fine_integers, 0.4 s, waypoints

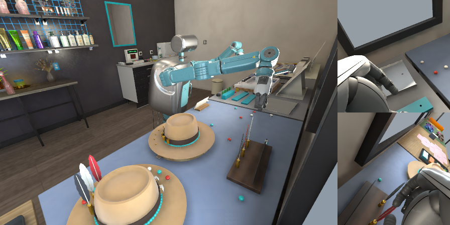R 645 -497 1032, 10 -3 -99, -32 -95 -1, 7, tips 18 31 106, 18 63 108, 6 43 74. L 559 262 1062, -14 -40 -91, -94 34 0, 20, tips 15 -22 124, 16 -71 125, 7 -44 74. Base. Camera 533 -1165 1320, -38 82 -44, 92 40 -6
64501,-49696,103217,30863,-5001,1645,724,1787,3091,10601,1769,6335,10763,628,4296,7361,55862,26207,106218,15874,-22637,3515,2049,1510,-2216,12440,1555,-7146,12511,657,-4384,7447,0,0,0

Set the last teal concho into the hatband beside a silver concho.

64439,-49749,103081,30879,-4837,1555,715,1795,3070,10604,1760,6263,10744,623,4347,7295,55815,26112,106157,15874,-22675,3434,2063,1512,-2281,12446,1475,-7111,12533,656,-4390,7451,3987,4145,0
